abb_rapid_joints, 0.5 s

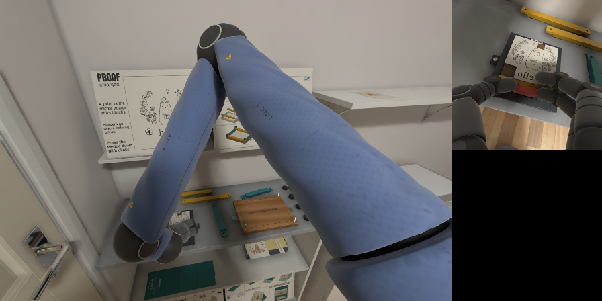R joints 118 -7 -131 132 -72 -38 -50, 638 37 43, 71 -1 -71, 11 -99 12, 31, tips 0 -28 158, 15 23 158, -15 28 160. Torso joints 597. Base. Head -16 28. Camera 144 -26 641, 85 -24 -47, -27 -96 0
MoveAbsJ [118.0,-6.6,-130.9,132.5,-72.2,-38.2,-50.3], vmax, fine, tool0;
g_MoveTo 30.7;
Set_thumb [0.0,-27.9,158.3];
Set_index [15.2,22.5,158.5];
Set_middle [-15.2,28.0,160.0];
Set_torso [597.2];
Set_base [0.0,0.0,0.0];
Set_head [-15.5,27.8];

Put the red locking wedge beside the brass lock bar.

MoveAbsJ [117.6,-6.6,-131.1,132.3,-72.1,-38.5,-50.3], vmax, fine, tool0;
g_MoveTo 15.6;
Set_thumb [0.0,-23.6,156.8];
Set_index [15.2,23.3,158.5];
Set_middle [-15.2,21.6,157.9];
